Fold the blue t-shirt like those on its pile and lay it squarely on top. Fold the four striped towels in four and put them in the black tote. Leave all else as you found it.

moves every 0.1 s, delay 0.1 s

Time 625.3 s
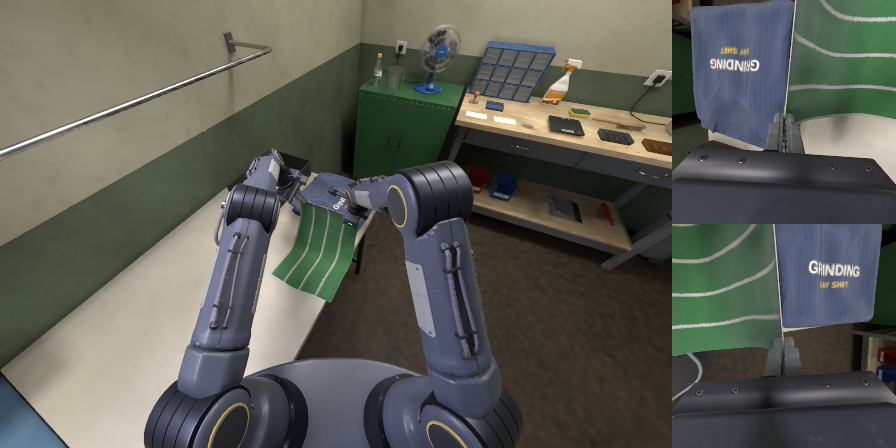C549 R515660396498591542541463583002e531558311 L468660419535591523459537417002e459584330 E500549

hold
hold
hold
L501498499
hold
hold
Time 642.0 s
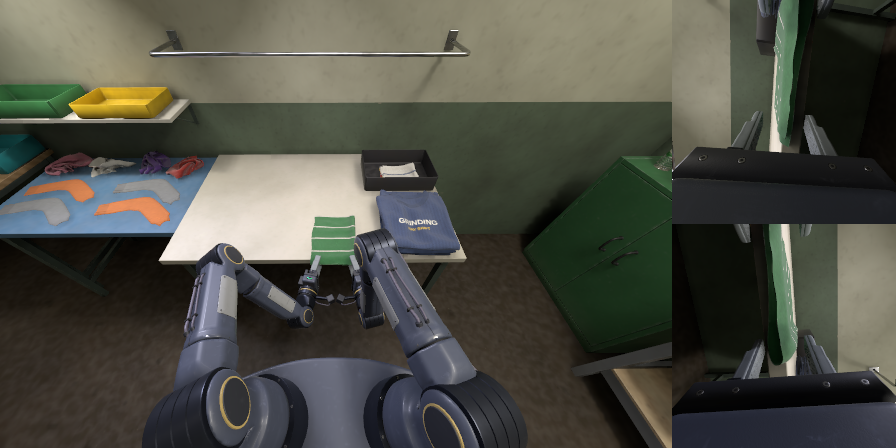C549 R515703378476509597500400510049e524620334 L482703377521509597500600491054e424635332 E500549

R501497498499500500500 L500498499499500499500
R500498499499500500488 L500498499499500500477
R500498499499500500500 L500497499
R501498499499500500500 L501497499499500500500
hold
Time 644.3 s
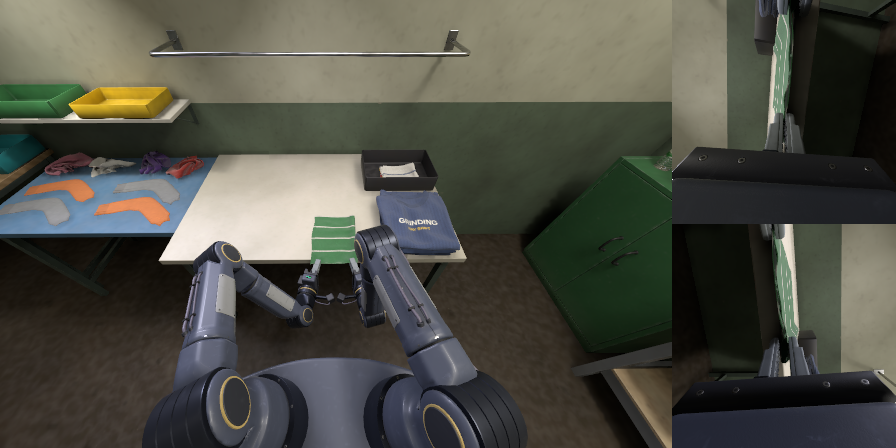C549 R515702378476512596500401512011e524618334 L482702377521512597501599488002e423634332 E500549

hold
hold
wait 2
R501499499501500501512
hold
R501500499500500500500
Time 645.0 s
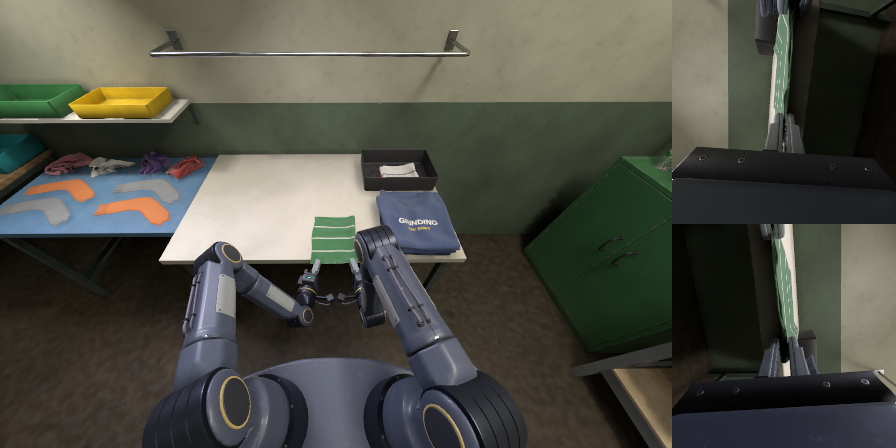C549 R515702378476511596500401512013e524618334 L482702377521511597501599488003e423634332 E500549

hold
R500499499
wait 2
R498499500
R496499500
R496499500
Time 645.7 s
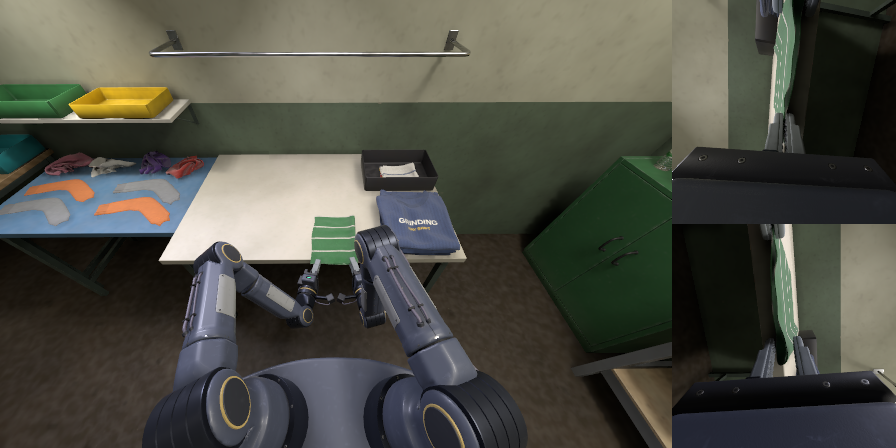C549 R514702378476512596500401512023e523618334 L482702377521511597501599488003e423634332 E500549

R496499500
R496498500
R496498500
hold
hold
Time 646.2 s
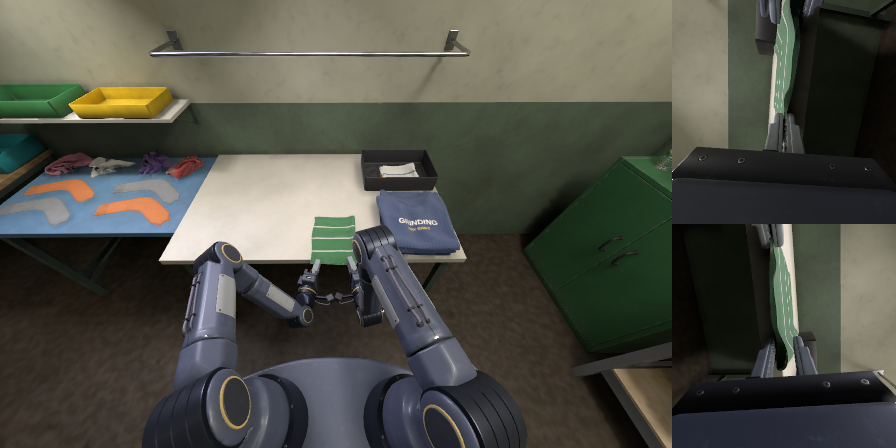C549 R512701378476512596500401512023e523617334 L482702377521511597501599488003e423634332 E500549

hold
R500499499500500500496
hold
R500499499500500500496
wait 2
R501500499500500500496
hold
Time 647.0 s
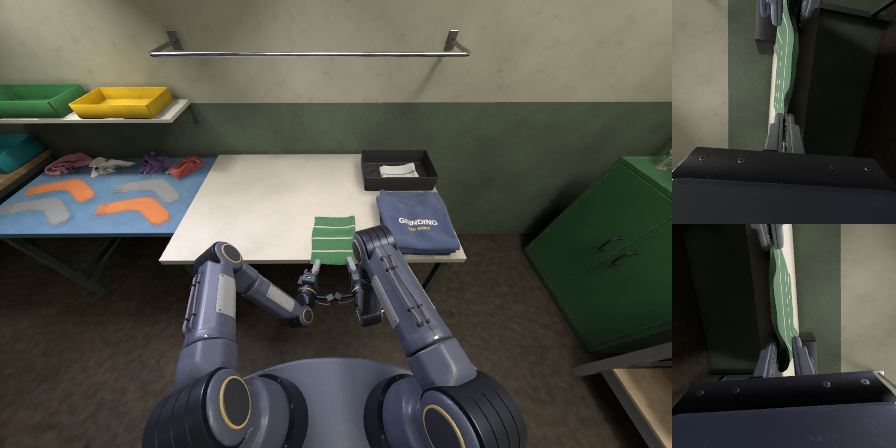C549 R512701378476512596500401512015e522617334 L482702377521511597501599488003e423634332 E500549

R500499499500500500496
hold
R500499499500500500497
hold
R501499500500500500497
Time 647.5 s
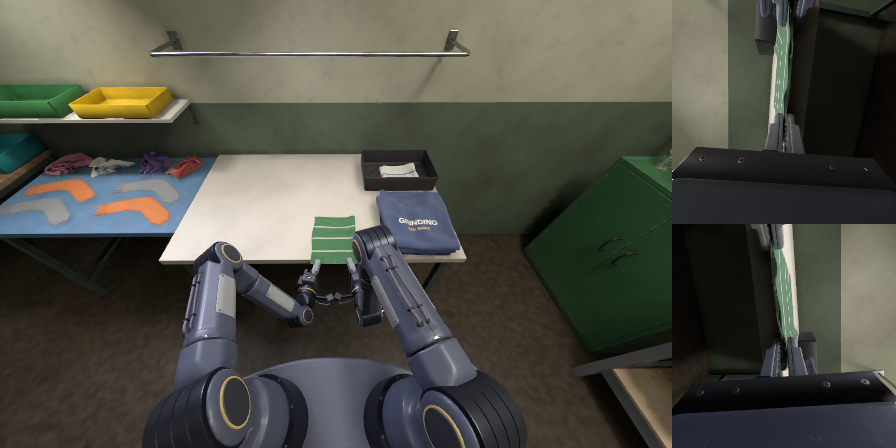C549 R512701378476512596500401512008e522617334 L482702377521511597501599488003e423634332 E500549

hold
R500500499500500500497
hold
hold
R501499499501500500505
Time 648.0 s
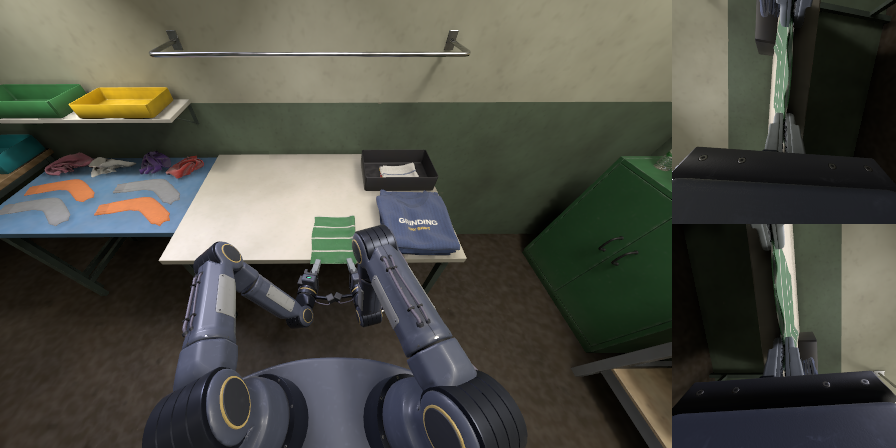C549 R512701378476512596500401513003e522617334 L482702377521511597501599488003e423634332 E500549

hold
hold
hold
hold
hold
Le506495503
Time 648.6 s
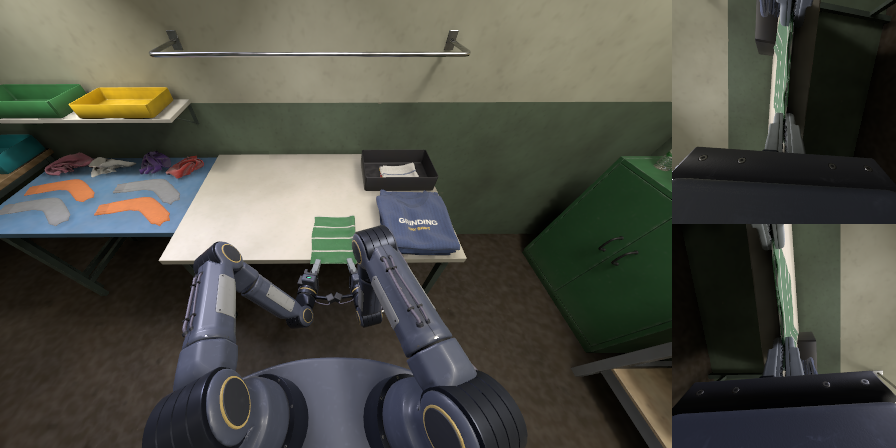C549 R512701378476512596500401512003e522617334 L482702377521511597501599488003e423634332 E500549

Le521486509
L501499500e537479513
L501499500500500501500e544478512
Le544481508
Le547482505
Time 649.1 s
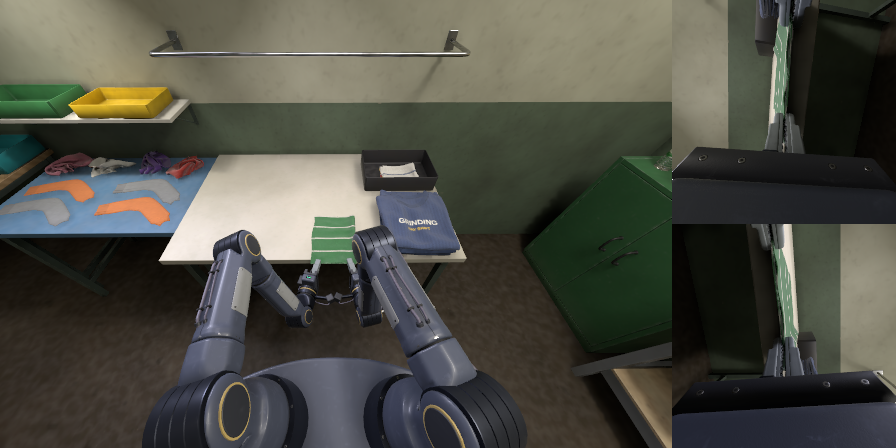C549 R512702378476512596500401512003e522618333 L482702377522511597500599488003e441625337 E500549

Le548486502
Le549488499
Le549492495
Le549493492
L501499499e547496489
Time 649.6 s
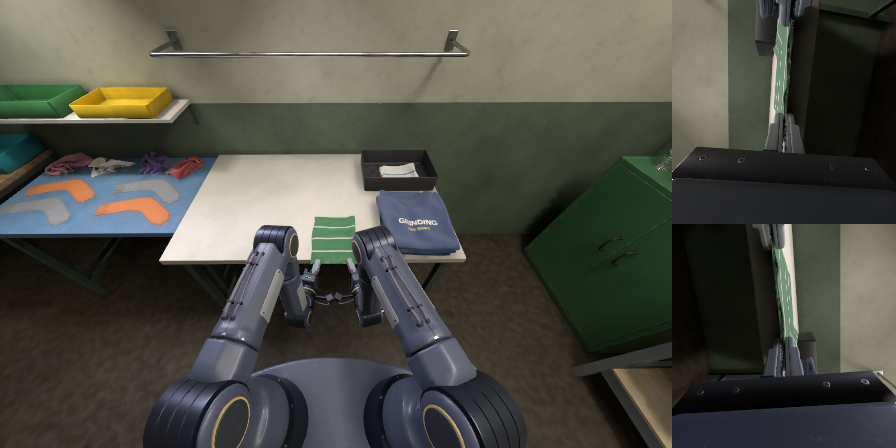C549 R512702378476511596500401512003e522618334 L482702377522511597500599488003e468619336 E500549

Le549499485
R500495498497500500500 L500495498497500500500e534492489
R500491496493500500500 L500490497493499500500e512477495
R499484495489500499500 L500484497489499500500
R499479493485500499500 L500479495485500500500
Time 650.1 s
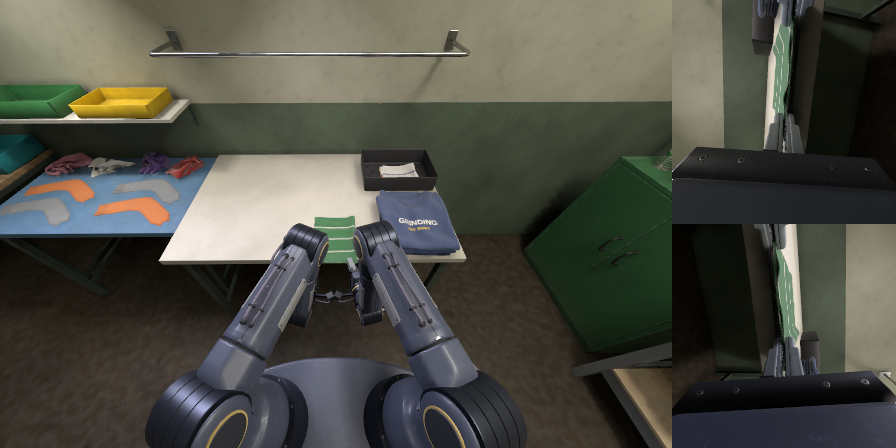C549 R512697377476521595500402521003e523608333 L482698376521521596500598479003e481609331 E500549

R500476491483500500500e512443493 L500475493483500500500
R500474490483500500500e515442489 L500474491483500500500
R500473490484500499500 L501473490484500500500
R500471489483500499500 L500471489483500500500
R500470488483500500500 L500470488483500500500
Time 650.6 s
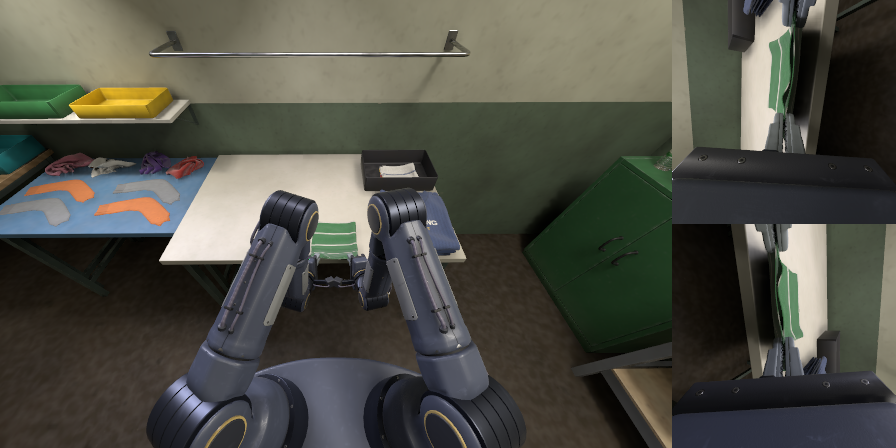C549 R512684372477549584499414550003e530577325 L482684372521549585500586450003e475577323 E500549

R500470488484500500500 L500470487484500499500
R500471488484500499500 L501470488484500499500
R501469489484500499500 L500469489484501500500
R500469490485500500500 L500470489485501500500e477462463
R500468491486500500500 L500469490486500500500e477468463
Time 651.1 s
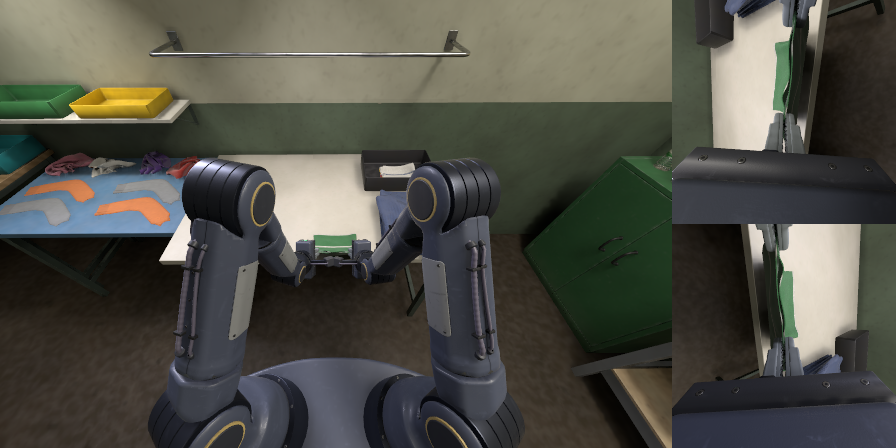C549 R512667367477571566499432573003e540551307 L482667366522571566501568427003e462551305 E500549

R500469491487500500500 L500468491487500500500e477474467
R500469491488500500500 L500468492488500500500e477479470
R500468492488500499500 L500469492488500500500
R500468491488500499500 L501468492488500500500
R500470491486500500500 L500470492486500500500
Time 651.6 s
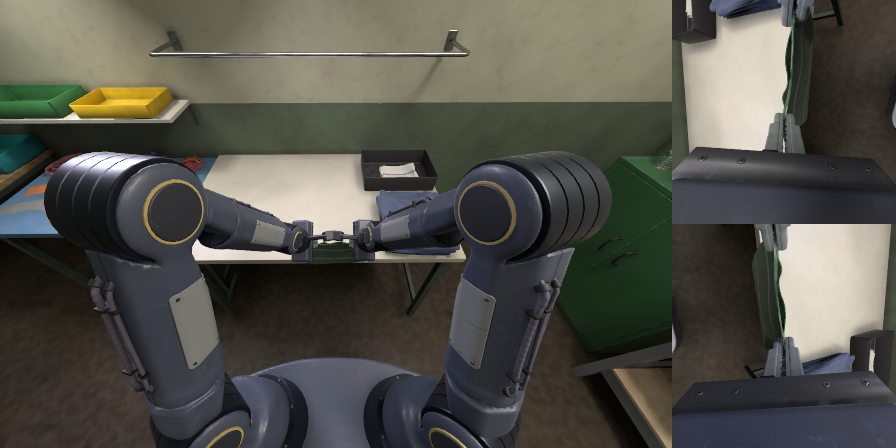C549 R512650362477585548498451587003e544539288 L482650362522585549501550413003e450539288 E500549

R500474492485500500500 L500474492485500500500
R500486498485500499500 L500486497485500500500
R500502504486500499500 L500501504486500499500
R501515513490500500500 L500515513490500500500
R500520520494500500500e490516531 L500520520494500500500
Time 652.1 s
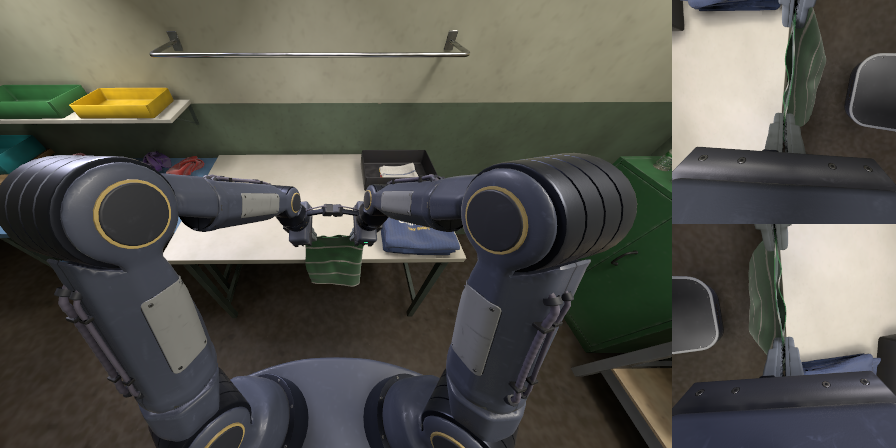C549 R512646364478594525498474596003e543541291 L482646363522594526501526404003e447541292 E500549

R500520524e489517529 L500520524
R499518527501500501500e492518528 L499518527501500500500
R500516529502500501500 L500516528
R500515528502500500500 L500515528502500500500
R500516528503500500500 L499516529503500500500
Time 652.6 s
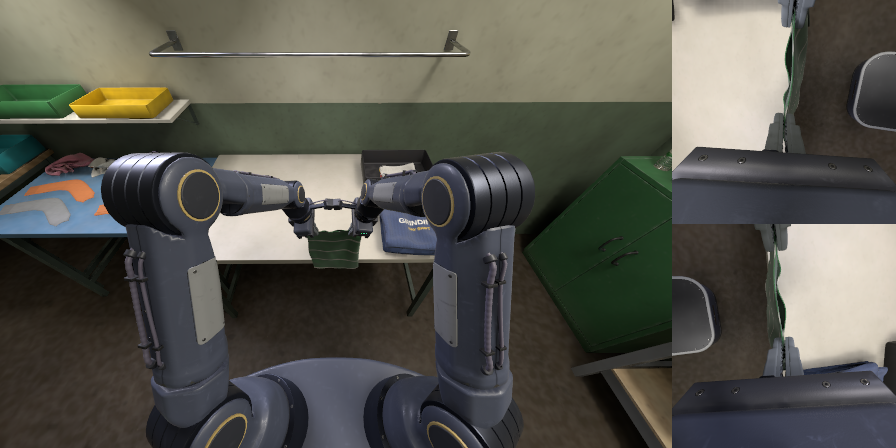C549 R512656379477594525498474597003e539550305 L482656378522594525501526403003e450550306 E500549

R499517528503500500500 L499517528503500500500
R500517528503500500500 L499518527504500500500
R500519528504500500500 L500519528504500500500
R499519527504500500500 L500518527504500500500
R500519527504500500500 L499519527504500500500
